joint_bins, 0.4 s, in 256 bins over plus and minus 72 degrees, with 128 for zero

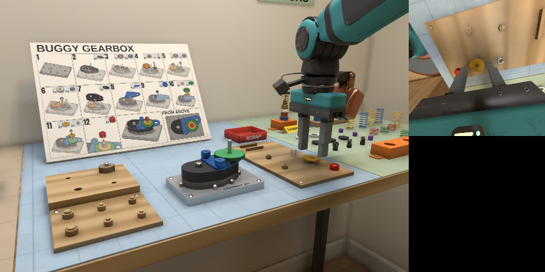R joints 35 -16 128 0 69 76, 390 -235 843, 0 0 -100, 93 -36 0, 46. Camera 132 411 1044, 64 -73 -26, -75 -66 0

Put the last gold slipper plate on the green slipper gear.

128 128 129 128 127 128 106
